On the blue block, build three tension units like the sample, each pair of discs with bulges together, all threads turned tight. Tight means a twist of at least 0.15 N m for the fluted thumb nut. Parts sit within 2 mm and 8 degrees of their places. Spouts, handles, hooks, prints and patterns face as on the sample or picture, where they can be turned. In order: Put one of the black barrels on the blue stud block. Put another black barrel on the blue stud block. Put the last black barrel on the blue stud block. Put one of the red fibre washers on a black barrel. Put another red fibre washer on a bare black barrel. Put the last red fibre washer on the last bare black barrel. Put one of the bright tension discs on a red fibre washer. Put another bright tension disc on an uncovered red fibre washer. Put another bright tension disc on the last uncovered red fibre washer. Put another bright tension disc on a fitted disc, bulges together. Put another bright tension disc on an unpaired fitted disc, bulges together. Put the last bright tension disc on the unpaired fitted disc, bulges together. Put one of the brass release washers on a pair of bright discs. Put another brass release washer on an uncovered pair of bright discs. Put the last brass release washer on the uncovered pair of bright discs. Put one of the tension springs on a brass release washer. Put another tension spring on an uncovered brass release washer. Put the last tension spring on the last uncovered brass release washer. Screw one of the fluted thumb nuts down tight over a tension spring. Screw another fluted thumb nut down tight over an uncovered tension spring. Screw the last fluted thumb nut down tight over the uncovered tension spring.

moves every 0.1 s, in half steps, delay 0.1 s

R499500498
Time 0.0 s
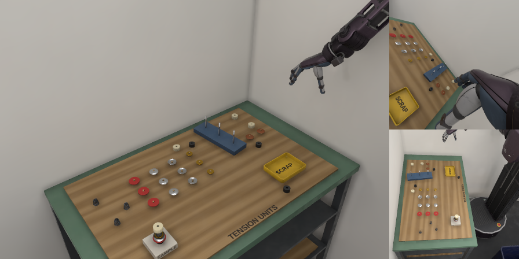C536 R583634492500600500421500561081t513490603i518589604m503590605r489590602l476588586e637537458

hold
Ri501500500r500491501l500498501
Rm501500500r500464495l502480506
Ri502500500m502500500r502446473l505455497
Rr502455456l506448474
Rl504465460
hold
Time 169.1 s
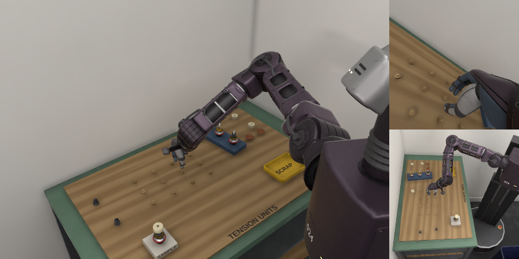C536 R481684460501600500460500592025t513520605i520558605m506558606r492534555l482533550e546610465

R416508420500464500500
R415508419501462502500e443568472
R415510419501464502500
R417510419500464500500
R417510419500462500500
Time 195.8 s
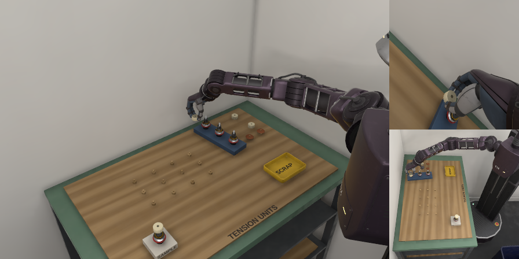C536 R498680525500600500435500576019t513524604i520556605m505554605r492536547l482535543e576635483

R542504538500514500500
R524514520500512500500
R510512505
hold
R501500497
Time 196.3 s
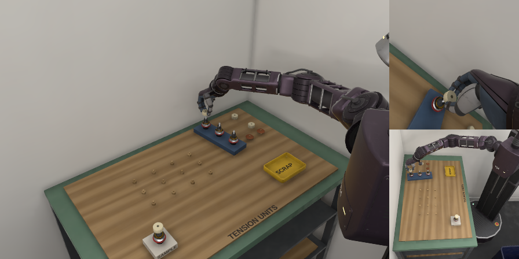C536 R506681532499600500443500582019t513524605i520556605m505554605r492536547l482535543e582632485

hold
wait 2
Rt500512497i500494498m500494498
R501500497t500514496i499493498m500493498
R502502496
R502506496
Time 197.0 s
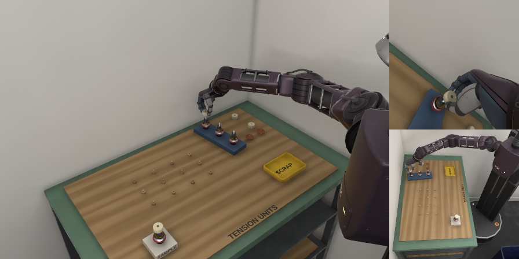C536 R506682532500600500443500582018t512524604i520556605m505554605r492536547l482535543e582632485

R502508499t502515496m500492497
R501510497
R501508497
R501508497
R502508499
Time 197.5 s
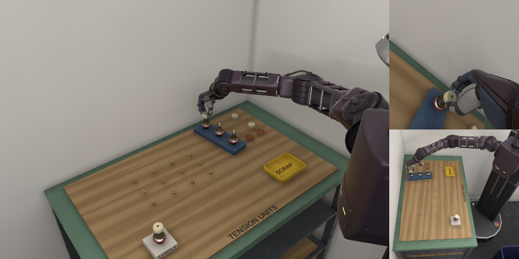C536 R506684532500600500443500582018t512524605i520556605m505554605r492536547l482535543e582633485

hold
R501502497
hold
hold
R501502497500524500500
R501502497500550500500
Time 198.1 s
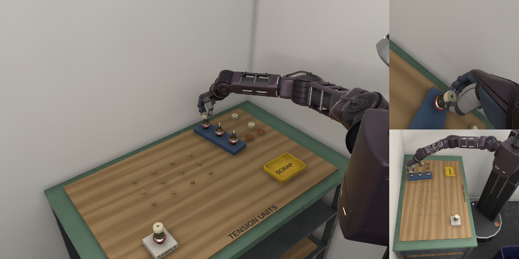C536 R506685532499600500444500583018t512524605i520556605m505554605r492536547l482535543e581634484

R499502498502562499500
R499502498502560499500
R501502497500540500500
hold
hold
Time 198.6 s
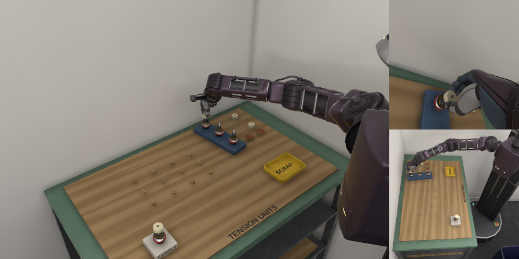C536 R506685532500600500483499599018t512524605i520556605m505554605r492536547l482535543e574636482

hold
R501498497
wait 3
R502500499t501509498i500496499m500496499
R501502497t500501500i500499500m500499500
Rt500498500i500502500m500502500
Rt500496500i500504500m500504500
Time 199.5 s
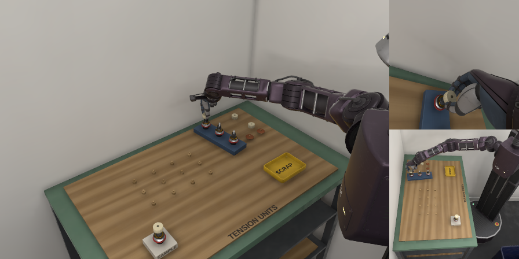C536 R506685532500600500483500599019t512524605i520556605m505554605r492536547l482535543e574636482

R499502498t500491500i500508500m500508500r500499501l500499501
R499500498t501492500i500508500m500508500l500500502
Rt501495500i500503500r500498505l500499503
Rm500502500r500499504l501498504
Rl501498504
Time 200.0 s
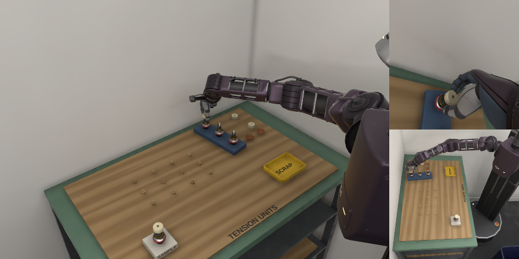C536 R506685532500600500483500599036t512515605i520564605m505563605r492535548l481535545e573637481

Rr500501503l500500502
R509498511t500499500i500501500m500501500r500500503l500500502
R528498542
R533498557499502498500
R511498540r500500501l500500501
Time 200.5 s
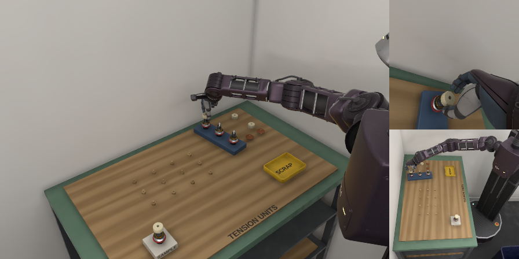C536 R508685535500600500483500599038t512513605i520564605m505564605r492534554l482533549e574636482

R488500507r500500501
R487498480
R494498468
R489498467
R478498471t503497500
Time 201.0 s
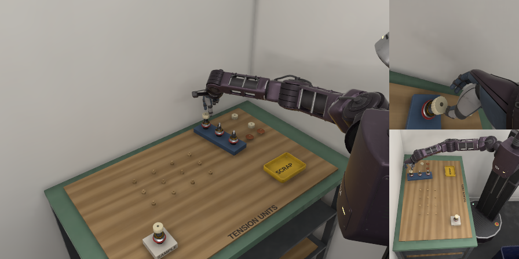C536 R509685538501600500484500599035t510516604i520564605m505564605r492534555l482533550e572636481

R466498483t504497500
R463498497t506499500
R469500514t507502500
R476500517t506505500
R482500504t503505500
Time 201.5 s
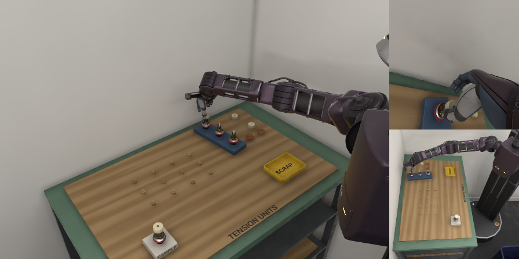C536 R502685536501600500484500599042t513510605i520564605m505564605r492534555l482533550e565636478

R498498482t500503500
R536496464t498501500
R566496474t497500500
R565496521
R540498553500500500500
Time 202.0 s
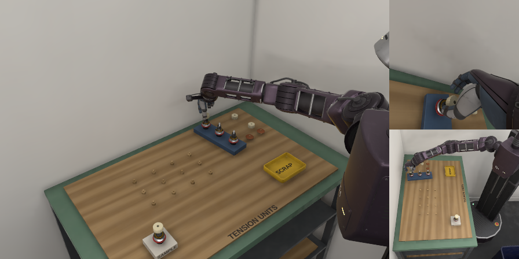C536 R506685533501600500484500599037t514514604i520564605m505564605r492534555l482533550e572637481

R504500540
R484500508
R488498481
R496496470
R491498466
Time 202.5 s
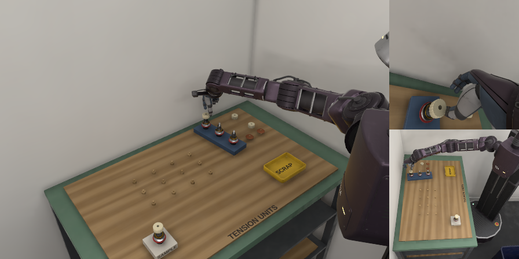C536 R509685540501600500484500599036t510516604i520564605m505564605r492534555l482533550e571636481

R478498471t504498500
R466500483t504498500
R463500497t506499501
R469500514t507502501
R477500519t506505500
